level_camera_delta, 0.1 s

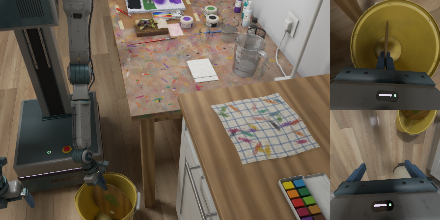R -485 1012 556, 6 100 5, 98 -7 18, 110. L -260 1365 857, 39 90 -17, -30 -4 -95, 4. Camera 1641, 1 70 71, 100 -2 0

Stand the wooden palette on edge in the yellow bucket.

R500500500 L500506502500500500497
